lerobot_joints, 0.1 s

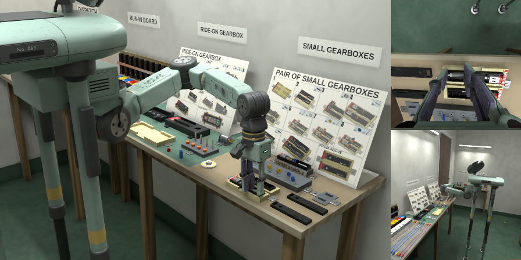R joints -18 101 87 121 80 83 76, 524 -302 37, 0 -7 -100, -1 100 -7, 33. Torso joints 608. Base. Camera -265 -985 628, 59 71 -37, 77 -64 -1
{"j1.pos": -17.8, "j2.pos": 100.7, "j3.pos": 87.1, "j4.pos": 121.2, "j5.pos": 80.4, "j6.pos": 82.9, "j7.pos": 75.9, "grip.pos": 28, "t1.pos": 608.5, "forward.pos": 0.0, "left.pos": 0.0, "turn_left.pos": 0.0}

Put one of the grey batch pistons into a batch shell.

{"j1.pos": -18.0, "j2.pos": 100.7, "j3.pos": 87.0, "j4.pos": 121.4, "j5.pos": 80.4, "j6.pos": 82.9, "j7.pos": 75.9, "grip.pos": 40, "t1.pos": 608.5, "forward.pos": 0.0, "left.pos": 0.1, "turn_left.pos": 0.0}
